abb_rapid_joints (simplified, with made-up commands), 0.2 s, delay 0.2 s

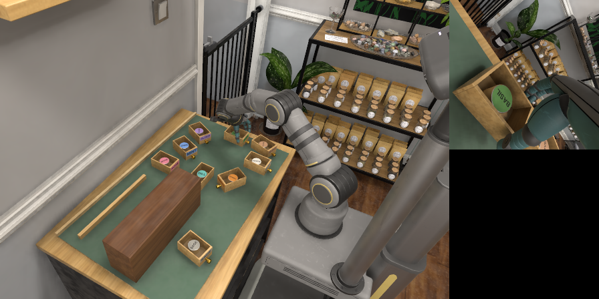R joints 22 51 -5 78 -44 58 90, 457 -313 46, -26 1 -97, -7 -100 0, 70, tips 13 -3 105, 17 80 105, 4 80 105. Torso joints 480. Base. Camera 102 704 939, 29 -68 -68, -89 -45 7
MoveAbsJ [22.1,51.4,-4.9,77.6,-43.6,58.1,90.0], v10, fine, tool0;
g_MoveTo 70.3;
Set_thumb [12.9,-2.7,104.6];
Set_index [17.3,80.0,105.4];
Set_middle [3.8,80.4,105.3];
Set_torso [480.2];
Set_base [0.0,0.0,0.0];

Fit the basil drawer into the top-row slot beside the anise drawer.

MoveAbsJ [21.9,51.5,-4.9,77.7,-43.7,57.9,90.3], v10, fine, tool0;
g_MoveTo 64.7;
Set_thumb [12.9,1.3,104.6];
Set_index [17.3,76.5,105.4];
Set_middle [3.8,76.4,105.3];
Set_base [-0.1,0.1,0.0];
